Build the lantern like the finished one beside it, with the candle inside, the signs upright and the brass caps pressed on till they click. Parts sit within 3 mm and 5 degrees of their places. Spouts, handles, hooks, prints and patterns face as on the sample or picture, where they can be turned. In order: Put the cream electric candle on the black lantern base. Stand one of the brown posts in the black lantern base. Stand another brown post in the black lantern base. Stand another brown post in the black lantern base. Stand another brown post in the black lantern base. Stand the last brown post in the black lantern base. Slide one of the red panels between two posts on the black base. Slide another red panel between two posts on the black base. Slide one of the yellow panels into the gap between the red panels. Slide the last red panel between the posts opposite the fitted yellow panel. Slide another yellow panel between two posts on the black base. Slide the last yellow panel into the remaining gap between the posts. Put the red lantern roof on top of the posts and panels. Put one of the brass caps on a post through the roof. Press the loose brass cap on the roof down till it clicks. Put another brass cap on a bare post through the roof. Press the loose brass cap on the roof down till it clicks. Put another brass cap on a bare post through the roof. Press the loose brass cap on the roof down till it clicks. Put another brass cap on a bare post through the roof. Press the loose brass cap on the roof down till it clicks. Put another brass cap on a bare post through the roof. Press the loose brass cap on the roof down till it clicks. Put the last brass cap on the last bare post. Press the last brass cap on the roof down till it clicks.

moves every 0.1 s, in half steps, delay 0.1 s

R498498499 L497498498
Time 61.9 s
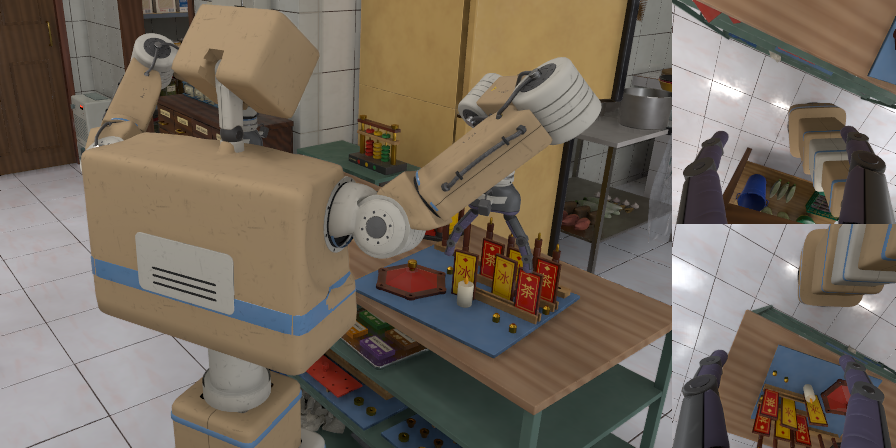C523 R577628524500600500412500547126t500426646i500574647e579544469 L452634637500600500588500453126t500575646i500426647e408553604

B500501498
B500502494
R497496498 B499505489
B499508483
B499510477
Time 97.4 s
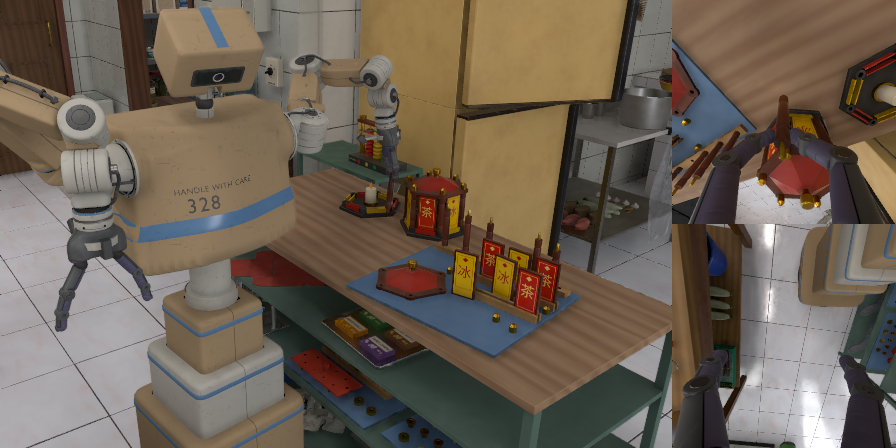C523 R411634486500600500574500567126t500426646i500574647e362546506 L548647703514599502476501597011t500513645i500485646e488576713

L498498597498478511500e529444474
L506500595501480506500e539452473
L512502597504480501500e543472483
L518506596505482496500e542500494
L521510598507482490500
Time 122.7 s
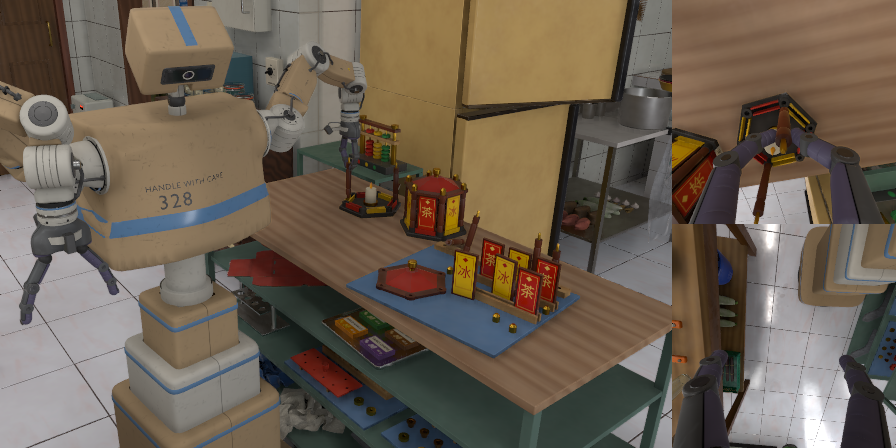C523 R395634491500600500574500567126t500426646i500574647e346546511 L519658759500600500455500589011t500514645i500486646e487569714

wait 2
L494498498
L488500497
L486500496
L489500495497500501500
L492502497
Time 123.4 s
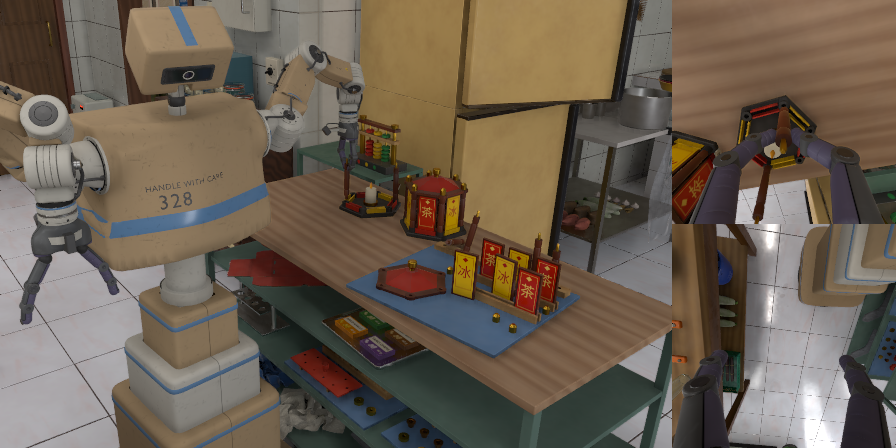C523 R395634491500600500574500567126t500426646i500574647e346546511 L517658759500600500455500589011t500514645i500486646e485569714

L497502498500500500500
L498502499
L498502499
L497506501
L497508501
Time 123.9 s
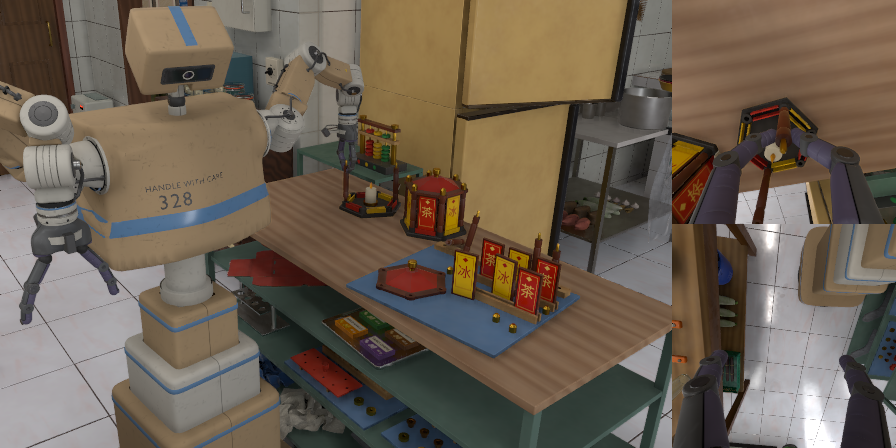C523 R395634491500600500574500567126t500426646i500574647e346546511 L517660758500600499455501589011t500514645i500486646e485570714

L498508499
L498508499
hold
hold
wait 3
L500506500t500477489i500533481
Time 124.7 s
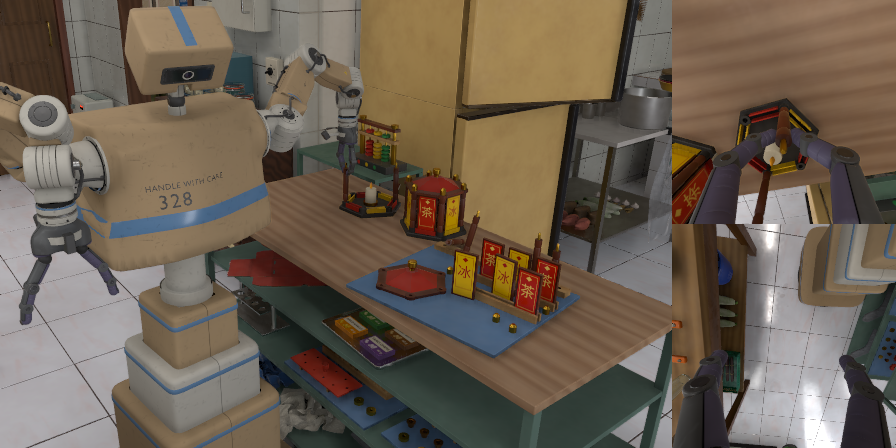C523 R395634491500600500574500567126t500426646i500574647e346546511 L516662758500600499454501589011t500514645i500486646e485571715

L500512500t500476487i500535479
L498516499
L498516499
L500512500
hold
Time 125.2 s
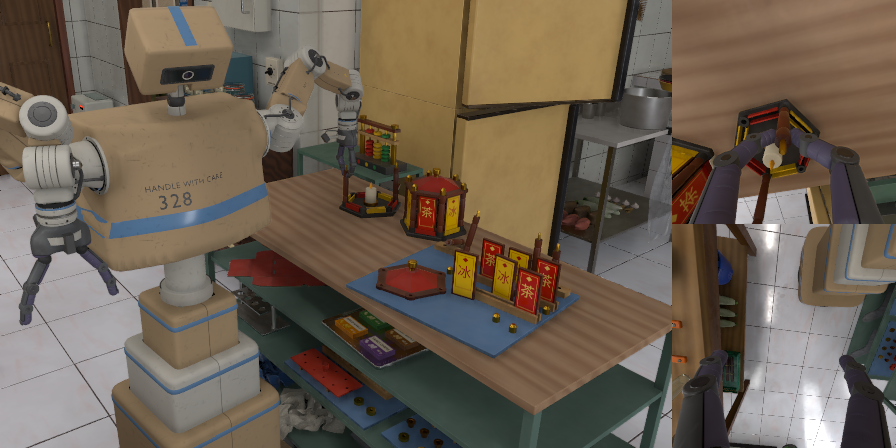C523 R395635491500600500574500567126t500426646i500574647e346546511 L516664758500600499454501589010t500513645i500486645e485572716

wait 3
L500502500t500488495i500519492
L500498500t500501500i500501500
Lt500502500i500498500
Lt500504500i500496500
L497498501t500506500i500494500
L497494501t500508500i500493500
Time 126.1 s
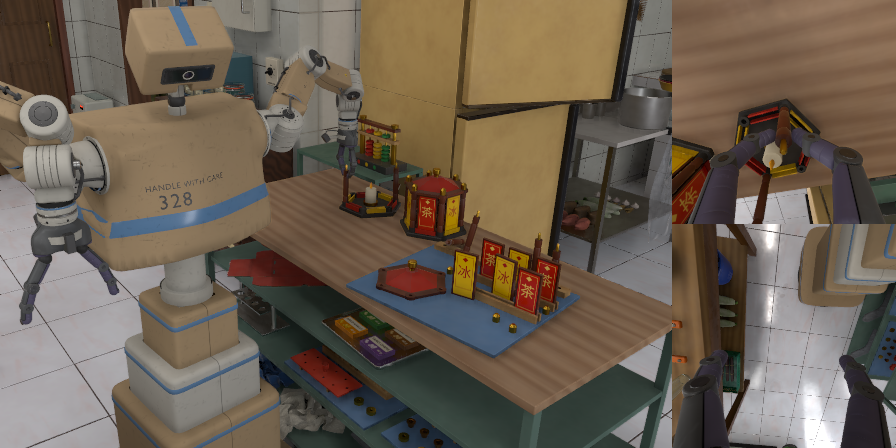C523 R395634491500600500574500567126t500426646i500574647e346546511 L517664758500600499455501589017t500517645i500483646e485572715

L498480499t500505501i500495501
L498460499
L498432499
L496414499
L497426498
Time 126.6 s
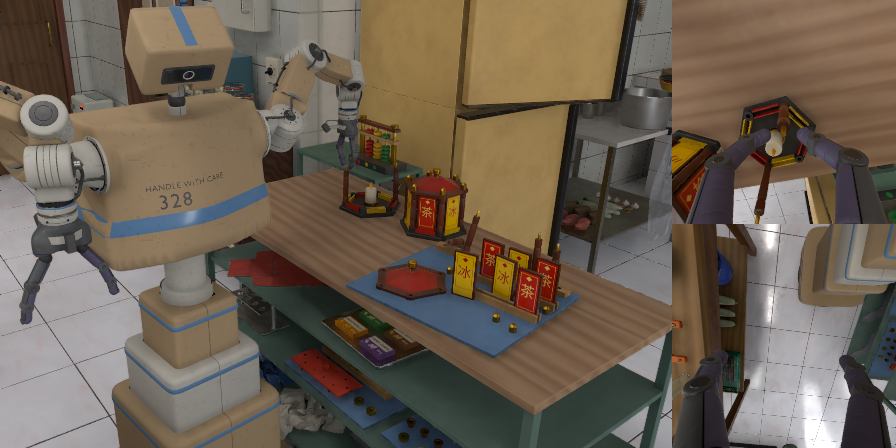C523 R395634491500600500574500567126t500426646i500574647e346546511 L517654758500600500454500589029t500523646i500477647e485568713

L498448499
L498476499
hold
hold
hold
L498496499
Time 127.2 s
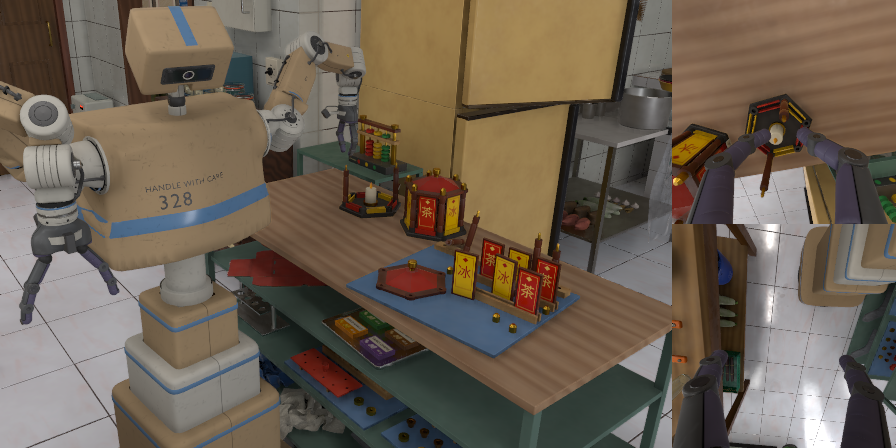C523 R395634491500600500574500567126t500426646i500574647e346546511 L517645758500600499454501589029t500523646i500477647e486562710

B500501500
B500508500
B500518500
L502502504 B500524500
B500518500
hold
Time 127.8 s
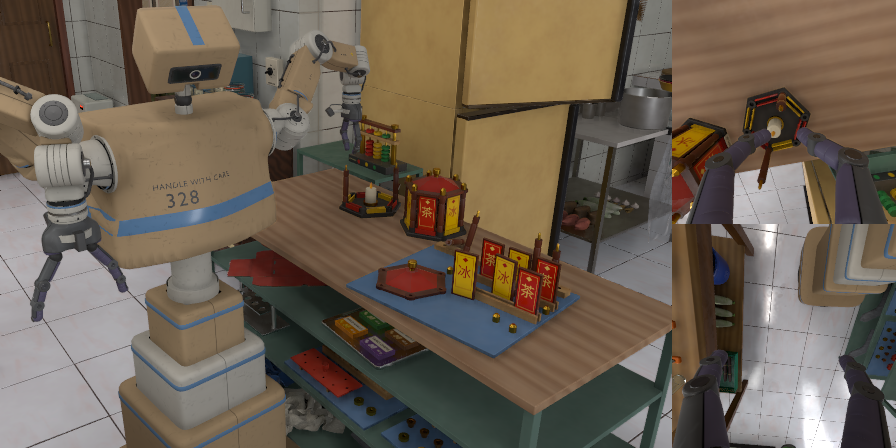C523 R400635495500600500574500567126t500426646i500574647e350546515 L521644762500600499454501589029t500523646i500477647e491562714

hold
hold
hold
hold
hold
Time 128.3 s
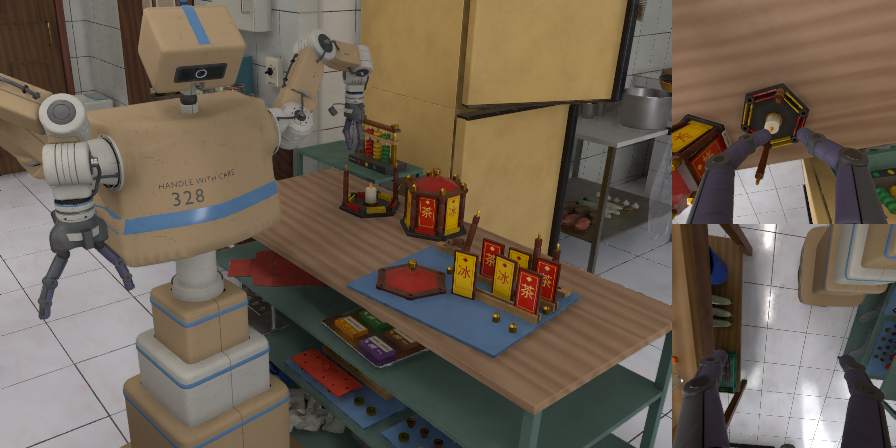C523 R401635496500600500574500567126t500426646i500574647e352546516 L522644763500600499454501589029t500523646i500477647e492562715

hold
hold
L507496486500502500500
L520498470500504500500
L536498450501506498500
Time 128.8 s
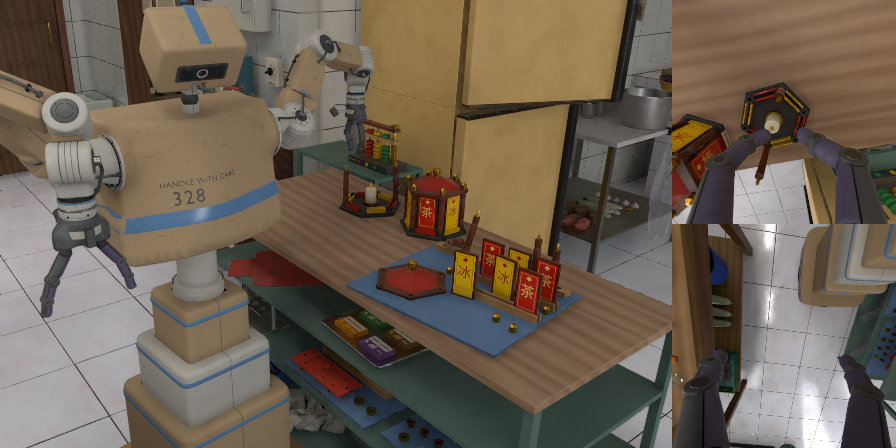C523 R401634497500600500574500567126t500426646i500574647e352546516 L524645763500600499455501589029t500523646i500477647e493562715

L549498430501508498500
L558498416501510498500
L562498414499510497500
L562500414499510497500
L562500414498510499500
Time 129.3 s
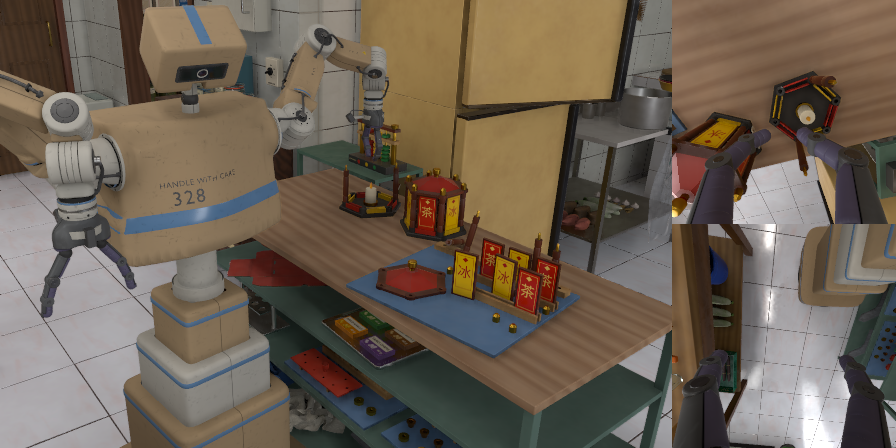C523 R401634496500600500574500567126t500426646i500574647e352546516 L538645744501600500462500593029t500523646i500477647e493558713

L562500414498512499500
L561500416499512497500
L562500414499510497500
L561498416499510497500
L561498416499510497500
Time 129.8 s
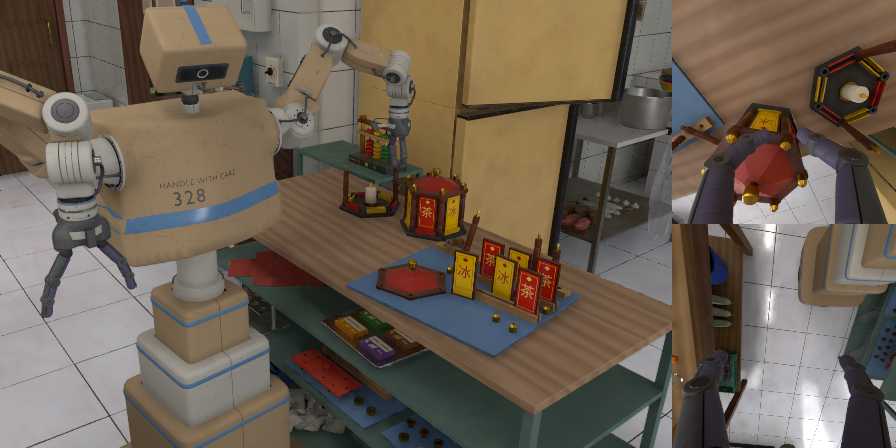C523 R402634496500600500574500567126t500426646i500574647e352546516 L556646721502600501472500596029t500523646i500477647e502557709

L562498414499510497500
L561500416499510497500
L562500414499512497500
L562498414499512497500
L562498414499510497500
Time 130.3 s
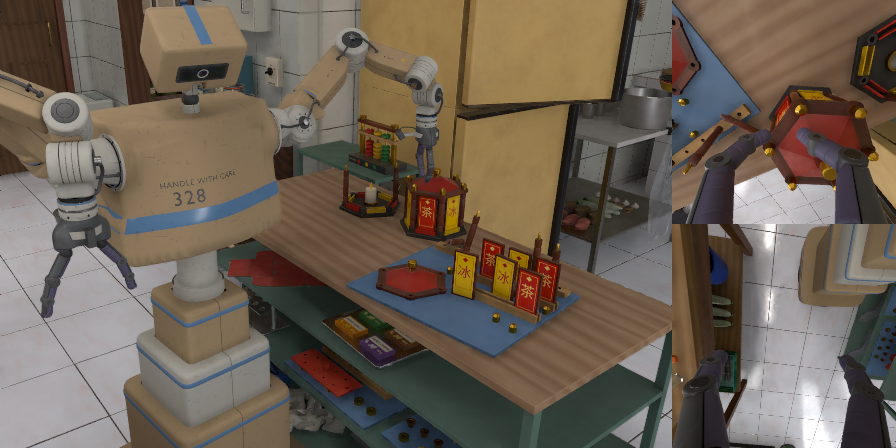C523 R402634496500600500574500567126t500426646i500574647e352546516 L573646698503600501481499598029t500523646i500477647e518559701

L562498414499510497500
L563498412499510497500
L563498412498510496500
L561500416498512496500
L555504421499512497500
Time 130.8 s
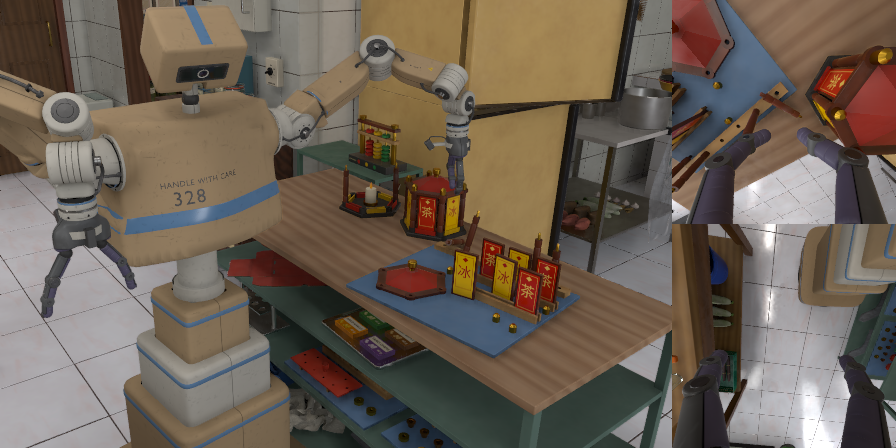C523 R402634496500600500574500567126t500426646i500574647e351546516 L591647674504600501490499600029t500523646i500477647e534562684

L547512433499508497500
L529518460
L511520483498504499500
L502512497
hold
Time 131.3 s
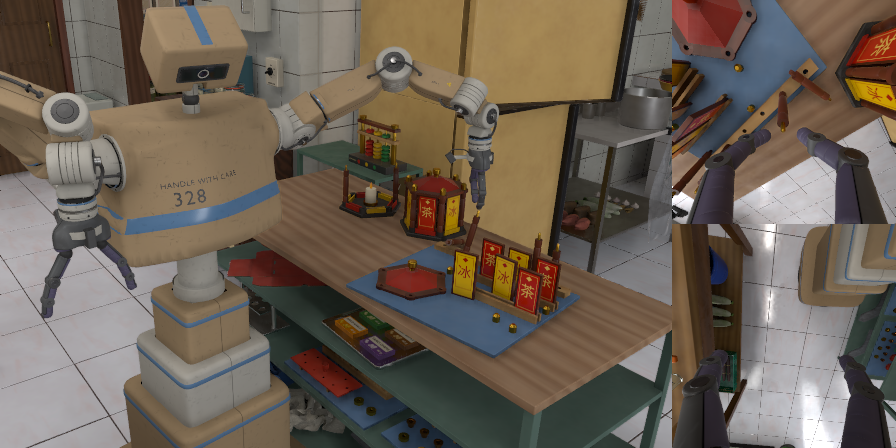C523 R402634496500600500574500567126t500426646i500574647e351546516 L602652660505600501497499600029t500523646i500477647e542567669

L497496501499500497500
hold
hold
hold
hold
L497508501
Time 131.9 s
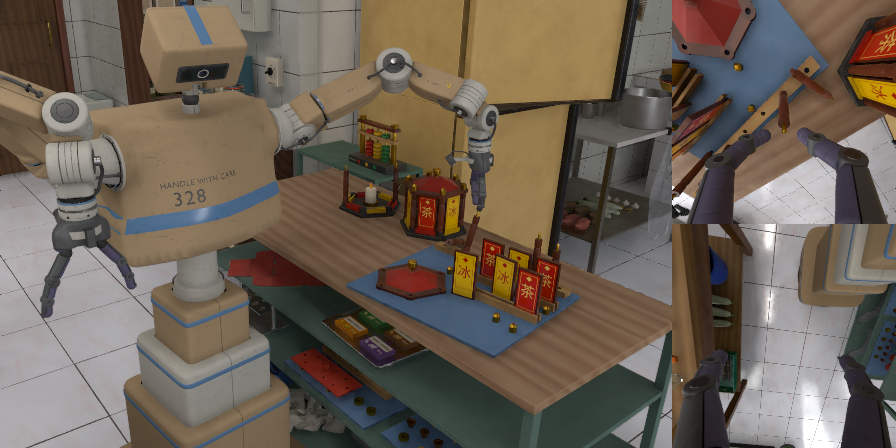C523 R402634496500600500574500567126t500426646i500574647e351546516 L602652660506600500498500600029t500523646i500477647e542567669

L497524501
L499536502
L499542502
L497538501
L496528499
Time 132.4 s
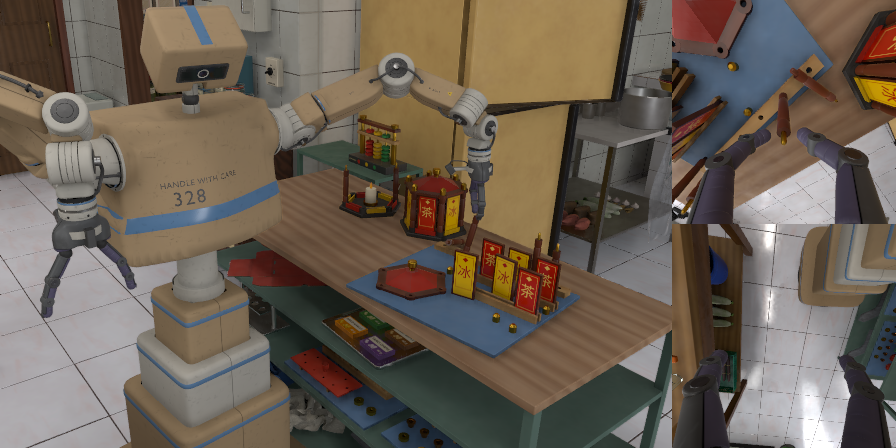C523 R402634496500600500574500567126t500426646i500574647e351546516 L602660660506600501498499600029t500523646i500477647e544571670

L497514501
hold
hold
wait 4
Lt500490500i500510500
Lt500495499i500508498
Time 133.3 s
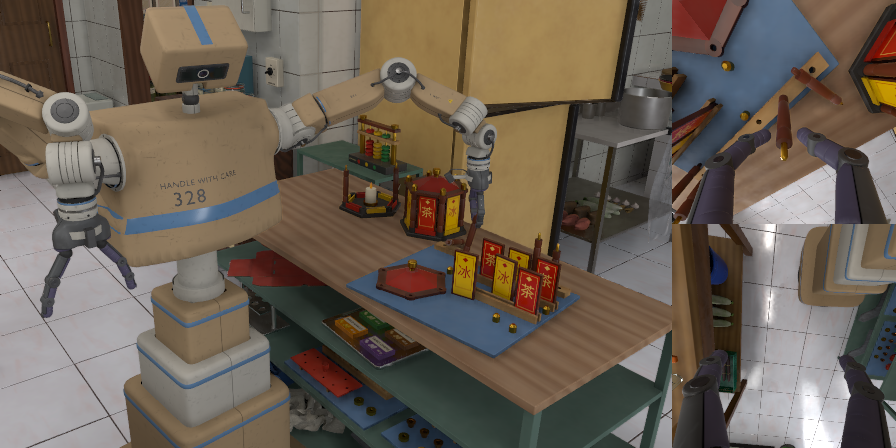C523 R402634496500600500574500567126t500426646i500574647e351546516 L602664660506600501498500600029t500523646i500477647e545573670

Lt500496500i500504500
Lt500499499i500502499
Lt500491497i500512496
Lt500484494i500522490
Lt500484493i500523489
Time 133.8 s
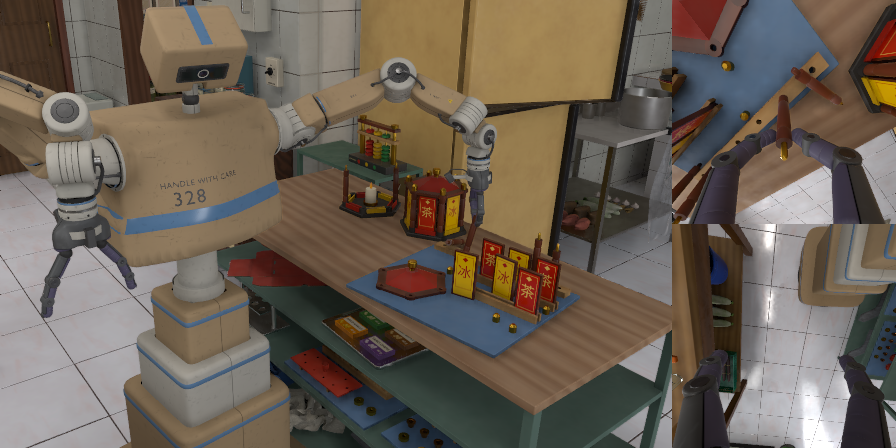C523 R402634496500600500574500567126t500426646i500574647e351546516 L602664660506600500498500600013t500515645i500486646e545573670

Lt500485494
L497486501i500522490
L497470501t500485493i500523489
L497444501
L497416501t500484493i500524489
L496398499i500524488
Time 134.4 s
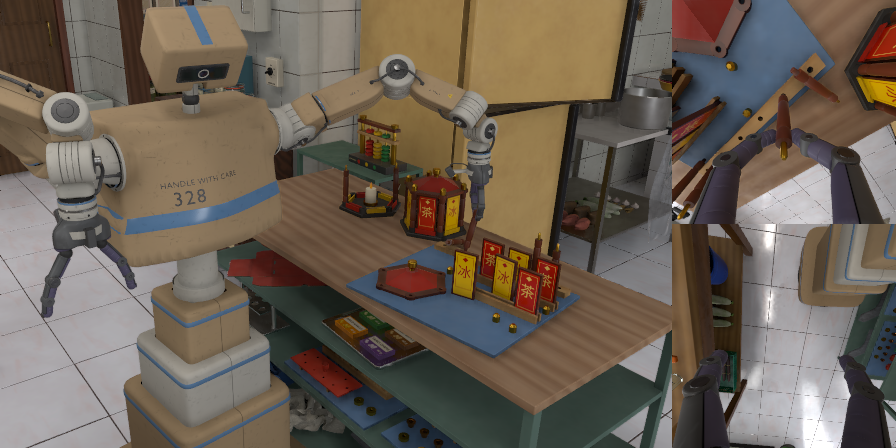C523 R402634496500600500574500567126t500426646i500574647e351546516 L602658660506600500498500600011t500514645i500486645e544570670

L496392499t500483492i500525487
L494392501
L491396506
L486406517500498500500
L478422529500496500500
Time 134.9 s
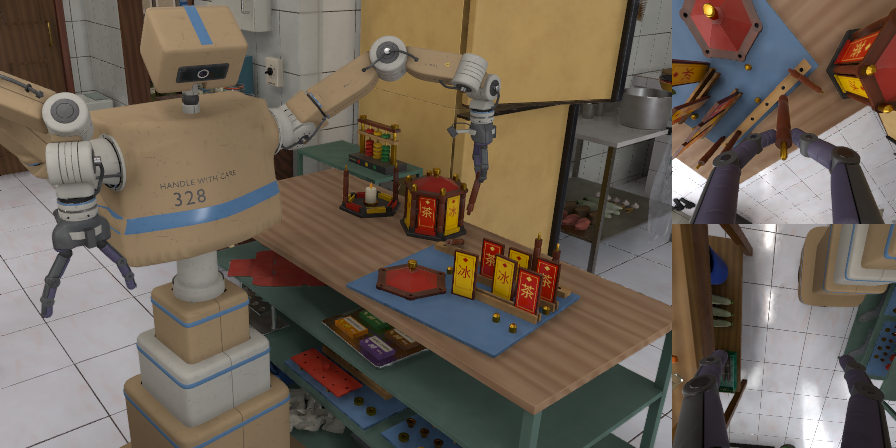C523 R402634496500600500574500567126t500426646i500574647e351546516 L602631660506600500497500600011t500514645i500486645e538558664

L466444544501494498500
L456462559501492498500
L446478574502490497500
L439492584502488497500e445476579
L436500589502488497500
